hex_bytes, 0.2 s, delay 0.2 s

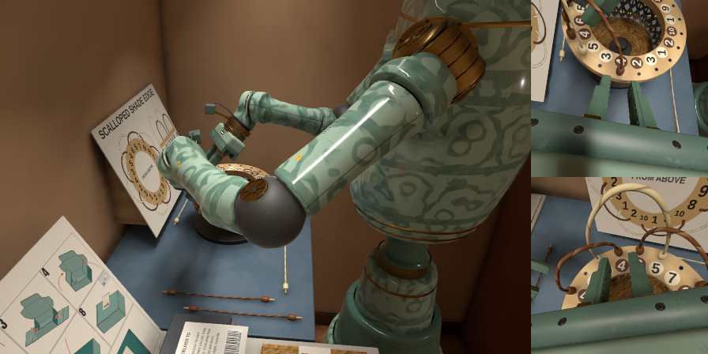R -149 471 953, -64 73 -25, -37 0 93, 24. L -113 475 841, 15 71 69, 97 1 -23, 24. Base. Camera 651, 1 46 89, 100 -3 0

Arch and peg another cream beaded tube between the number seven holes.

7F8804800800800800C8F800800800800800800C8F800800800
